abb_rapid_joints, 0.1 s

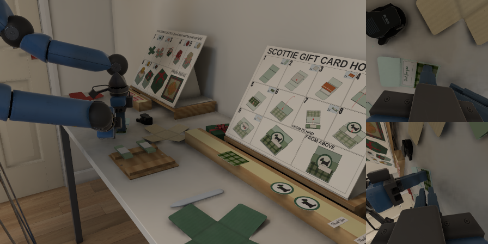R joints 18 -16 89 64 -61 -3, 430 -146 38, 59 64 -50, -34 -37 -87, 9. L joints -39 33 43 0 -76 -4, 490 -118 14, 0 0 -100, -68 -73 0, 0. Torso joints 812. Base. Camera -162 -1059 452, 67 65 -35, 70 -72 -1
T_ROB_R: MoveAbsJ [18.2,-15.9,89.2,64.5,-60.7,-3.4], vmax, fine, tool0;
T_ROB_R: g_MoveTo 8.5;
T_ROB_L: MoveAbsJ [-39.1,33.1,42.6,-0.1,-75.6,-4.0], vmax, fine, tool0;
T_ROB_L: g_MoveTo 0.0;
Set_torso [811.9];
Set_base [0.0,0.0,0.0];

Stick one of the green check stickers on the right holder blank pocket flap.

T_ROB_R: MoveAbsJ [18.2,-15.8,89.2,64.4,-60.7,-3.3], vmax, fine, tool0;
T_ROB_R: g_MoveTo 9.3;
T_ROB_L: MoveAbsJ [-39.1,32.2,44.7,-0.1,-76.7,-4.0], vmax, fine, tool0;
T_ROB_L: g_MoveTo 0.2;
Set_base [0.0,0.1,0.0];
